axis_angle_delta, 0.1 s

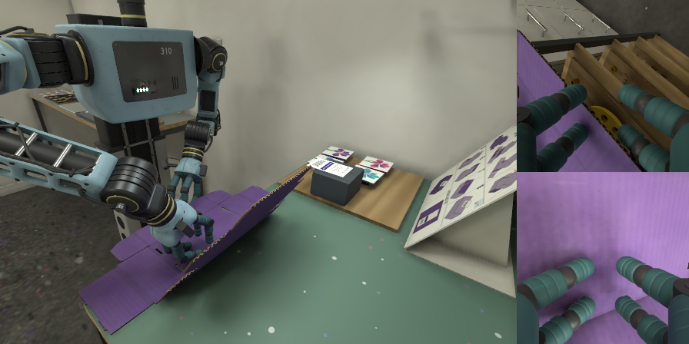R 437 -150 22, -1 50 -87, -2 87 50, 16, tips 19 -14 130, 19 18 131, -19 18 131, -19 -14 130. L 272 -71 1, 32 -58 -75, -35 66 -67, 23, tips 19 20 131, 19 -20 131, -19 -20 131, -19 20 131. Base. Camera 803 -405 416, -55 70 -45, 77 63 3

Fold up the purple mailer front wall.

right position: -0.1 0.2 -0.6; rotation: 0.90 0.43 0.08 0.2; gripper: 2.6; thumb: 0.0 -1.0 0.4; index: 0.0 0.0 0.1; middle: 0.0 0.0 0.1; ring: 0.0 -1.1 0.3
left position: 0.1 0.1 0.0; rotation: -0.15 0.99 -0.05 0.1; gripper: 2.4; thumb: 0.0 0.0 0.0; index: 0.0 0.0 0.0; middle: 0.0 0.0 -0.1; ring: 0.0 0.0 0.0
base: 0.0 0.0 0.0
